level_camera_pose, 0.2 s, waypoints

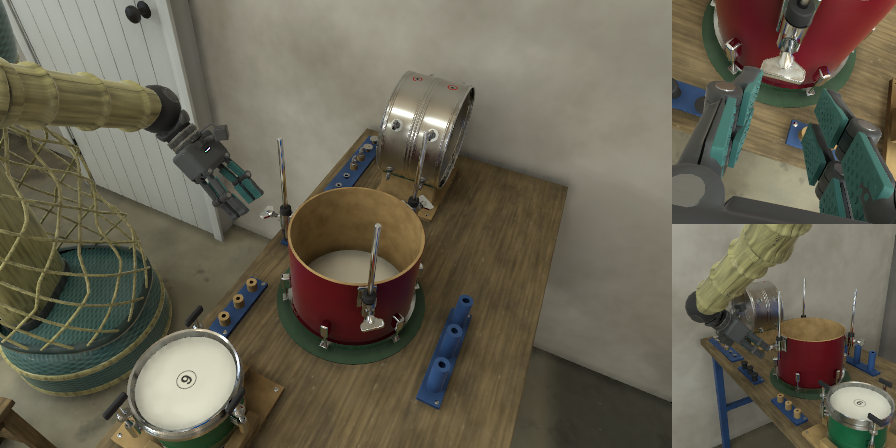R -175 601 671, 64 71 -29, -40 -1 -92, 44. Base. Camera 1556, 1 70 71, 100 -2 0
R456650418564571471460499408044 B500500500

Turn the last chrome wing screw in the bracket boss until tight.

R457651417564571471460499408004
